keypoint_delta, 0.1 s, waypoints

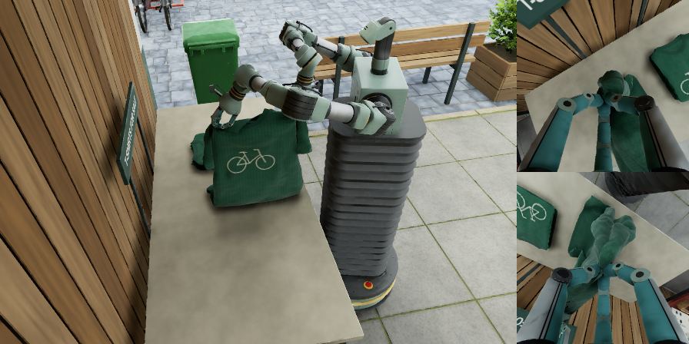R 118 843 1317, -18 98 0, 16 3 -99, 2, tips 0 -11 144, 8 4 143, -5 5 143. L -193 842 1266, -55 84 0, -14 -9 99, 0, tips 0 10 144, 4 -4 142, -5 -1 142. Base. Camera 2117, -2 65 76, 100 4 0

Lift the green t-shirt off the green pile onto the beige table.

R500534474507503508513501476t500521486i475486480m523486479 L501533472505503514511505478t500480487i478514481m523511481 B500500500
